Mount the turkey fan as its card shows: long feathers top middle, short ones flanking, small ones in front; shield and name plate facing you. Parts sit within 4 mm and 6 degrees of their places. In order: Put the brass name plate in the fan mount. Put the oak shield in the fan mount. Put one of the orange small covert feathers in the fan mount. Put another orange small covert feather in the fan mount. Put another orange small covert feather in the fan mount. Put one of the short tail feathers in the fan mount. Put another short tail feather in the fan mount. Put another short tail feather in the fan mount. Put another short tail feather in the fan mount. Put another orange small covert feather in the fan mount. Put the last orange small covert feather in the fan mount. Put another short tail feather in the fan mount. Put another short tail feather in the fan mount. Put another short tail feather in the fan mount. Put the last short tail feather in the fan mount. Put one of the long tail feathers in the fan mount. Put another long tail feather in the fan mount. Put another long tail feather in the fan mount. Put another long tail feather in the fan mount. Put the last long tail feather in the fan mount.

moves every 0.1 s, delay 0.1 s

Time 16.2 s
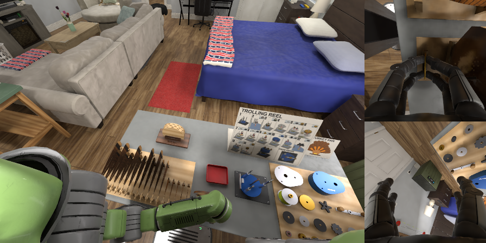C553 R694638227564577498450544575126t518426647i518574647m482574647r482426647e587629230 L531700266501600503521497598000t518506646i518494646m482494645r482506645e454646252 E512552

L496473499
L490471499501500500500
L481471501503501499500
L473471506505501498500
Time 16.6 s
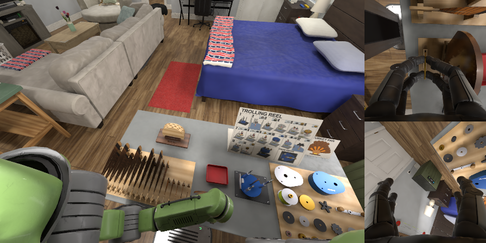C553 R694638227564577498450544575126t518426647i518574647m482574647r482426647e587629230 L529690266501600504521496598000t518506646i518494646m482494645r482506645e453644252 E512552

L467473516506500498500
L464477527507500498500
L465483536507500498500
L469489543507500498500e481491483
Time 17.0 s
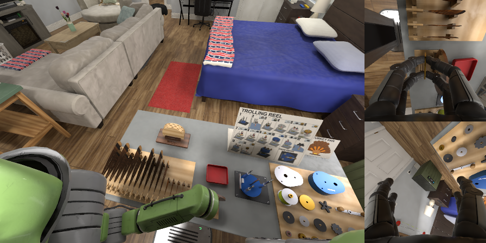C553 R694638227564577498450544575126t518426647i518574647m482574647r482426647e587629230 L517679273505599512522487597000t518506646i518494646m482494645r482506645e442640249 E512552

L474494547507500498500
L476498549507500498500
L478501550507500499500
L479502551508500499500
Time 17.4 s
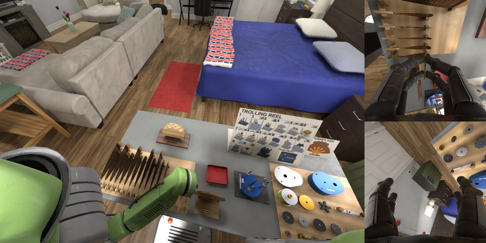C553 R694639227564577498450544575126t518426647i518574647m482574647r482426647e587629230 L505676292509598520521478595000t518506646i518494646m482494645r482506645e437639241 E512552

L480503552508500498500
L480504552508500498500
L481504552508500498500
L481505552507500498500
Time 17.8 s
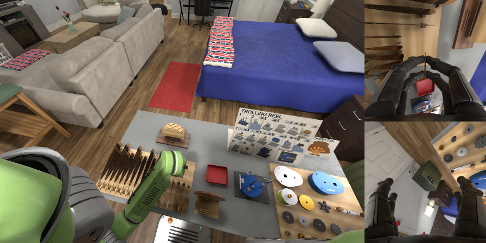C553 R694639227564577498450544575126t518426647i518574647m482574647r482426647e587629230 L497677314512595529521469593000t518506646i518494646m482494645r482506645e444641238 E512552

L482505552507500497500
L482506551508500498500
L483506546507500498500
L485507540506500498500
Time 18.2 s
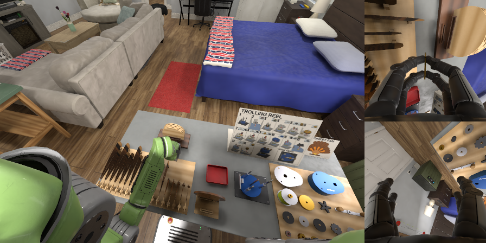C553 R694639227564577498450544575126t518426647i518574647m482574647r482426647e587629230 L490680336515591538520460589000t518506646i518494646m482494645r482506645e451643244 E512552

L488507535506500498500
L489507530505500498500
L490508526504500499500
L492509522504500499500
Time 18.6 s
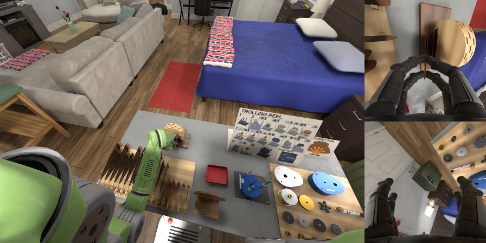C553 R694639227564577498450544575126t518426647i518574647m482574647r482426647e587629230 L485683351518588544519453586000t518506646i518494646m482494645r482506645e455645251 E512552

L493511517503500498500
L494514511
L496514506502500499500
L498513502
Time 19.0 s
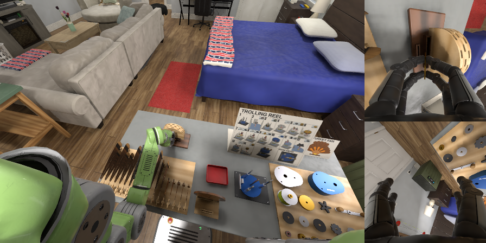C553 R694639227564577498450544575126t518426647i518574647m482574647r482426647e587629230 L482688359520586547518450585000t518506646i518494646m482494645r482506645e455645255 E512552

L499511499
L499509498
L499508498
L499507498500500500500
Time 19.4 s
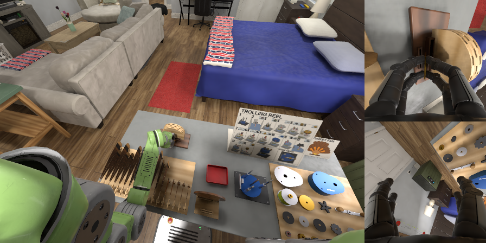C553 R694639227564577498450544575126t518426647i518574647m482574647r482426647e587629230 L482693360520586548518449584000t518506646i518494646m482494645r482506645e455646254 E512552

hold
L499501499
hold
hold
hold
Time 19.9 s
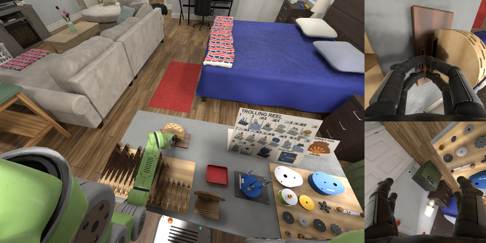C553 R694639227564577498450544575126t518426647i518574647m482574647r482426647e587629230 L482695359520586548518449584000t518506646i518494646m482494645r482506645e455646254 E512552

L499501499499500501500
L500503498
L500505499
L499506499
L498503499499500500500
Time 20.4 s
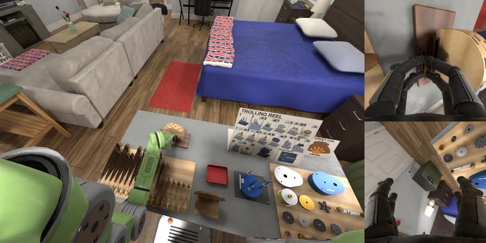C553 R694639227564577498450544575126t518426647i518574647m482574647r482426647e587629230 L483696359519586547519450585000t518506646i518494646m482494645r482506645e455646254 E512552

L498501498498500500500
L498501499496500501500
L497500500493500501500
L496500501491500501500
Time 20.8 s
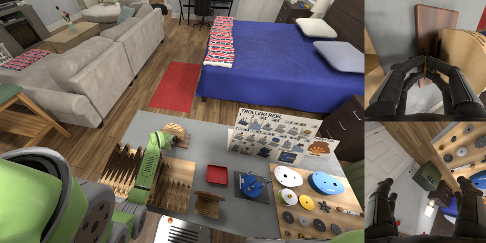C553 R694639227564577498450544575126t518426647i518574647m482574647r482426647e587629230 L482697359518588544519453586000t518506646i518494646m482494645r482506645e456646256 E512552

L495500502491500502500
L497500503492499505500
L500501503493498508500
L502503503494498508500
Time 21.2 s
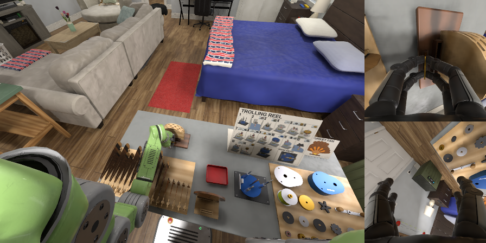C553 R694639227564577498450544575126t518426647i518574647m482574647r482426647e586629230 L481697360515593534520464591000t518506646i518494646m482494645r482506645e457645263 E512552

L502503503495498506500
L501502502497499503500
hold
hold
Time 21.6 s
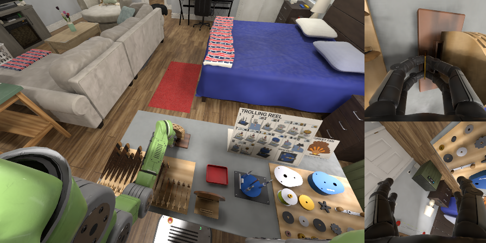C553 R694639227564577498450544575126t518426647i518574647m482574647r482426647e586629231 L482698361505596527521472594000t518505645i518494646m482494645r482506645e459644270 E512552

Lt500483490i500527484m500525485r500476486
Lt500501500i500501500m500501500r500499500
Li500499500m500499500r500501500
L499502500t500501500i500499500m500499500r500501500
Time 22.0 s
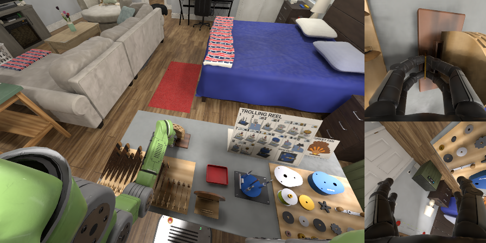C553 R694639227564577498450544575126t518426647i518574647m482574647r482426647e587629230 L483698361505596527521472594000t518508646i518493647m482493646r482508646e459643270 E512552

Lt500501499i500498499m500498499r500500499
Lt500502499r500501499
L499500499500500500500t500504500i500494500m500495500r500504500
Lt500505500m500495501r500505500
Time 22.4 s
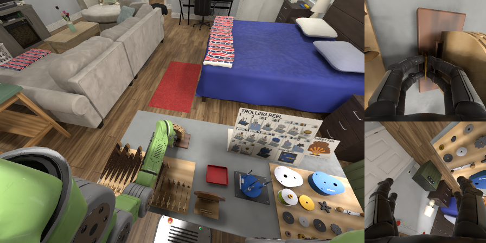C553 R694639227564577498450544575126t518426647i518574647m482574647r482426647e587629230 L482698361506596527521473594003t518510645i518491646m482491645r482510645e459644269 E512552

Lt500503501i500496501r500505501
Lm500498501r500502501
hold
L499498499
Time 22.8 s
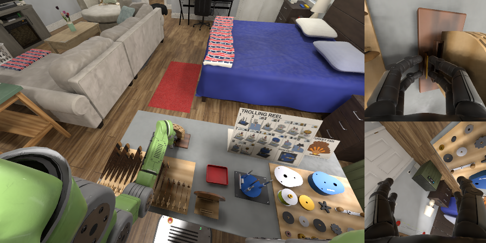C553 R694639227564577498450544575126t518426647i518574647m482574647r482426647e587629230 L483698361505596527521473594012t518514646i518486647m482486646r482514646e459644270 E512552

L499497500504500499500
L500497502511500497500
L500495502512500497500
L500493501507500498500
